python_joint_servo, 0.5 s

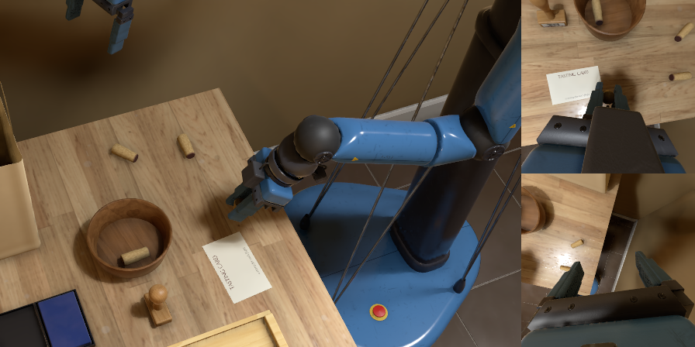R joints 1 38 84 2 -108 153, 675 -217 234, 24 3 -97, 44 -89 8, 94. L joints -9 0 107 4 -76 -7, 536 128 78, 50 -15 -86, -28 -96 0, 20. Torso joints 820. Camera 955 859 1359, -31 -50 -81, -91 41 10
right.servo_j([0.014, 0.669, 1.466, 0.034, -1.893, 2.677])
right.gripper.move(0.094)
left.servo_j([-0.156, -0.005, 1.873, 0.071, -1.329, -0.124])
left.gripper.move(0.020)
torso.move(0.820)

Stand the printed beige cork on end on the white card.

left.servo_j([0.030, 0.001, 1.863, 0.132, -1.341, -0.245])
left.gripper.move(0.000)
